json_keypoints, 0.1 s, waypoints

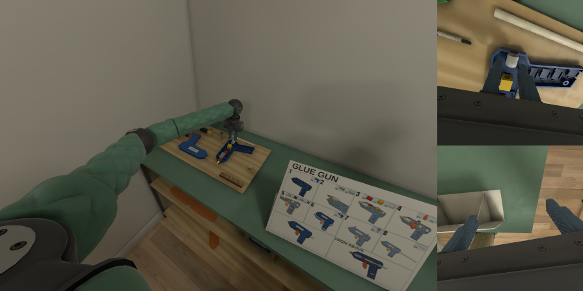R 645 -560 1167, 0 0 -100, 0 -100 0, 110. L 923 217 860, 0 0 -100, -14 -99 0, 26. Base. Head 20 40. Camera 144 25 1480, 71 26 -65, 34 -94 -1
{"right": {"points": [645.1, -560.7, 1287.3, 644.8, -495.5, 1167.5, 644.8, -625.5, 1167.2]}, "left": {"points": [923.2, 217.8, 980.4, 920.1, 194.6, 860.5, 926.6, 240.2, 860.3]}, "base": [0.0, 0.0, 0.000], "head": [0.347, 0.699]}

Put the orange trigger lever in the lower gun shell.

{"right": {"points": [644.5, -560.2, 1287.7, 644.4, -495.2, 1167.8, 644.5, -625.2, 1167.7]}, "left": {"points": [912.5, 277.6, 1000.4, 908.7, 251.9, 880.5, 916.0, 302.5, 880.3]}, "base": [-0.1, 0.1, 0.001], "head": [0.337, 0.701]}
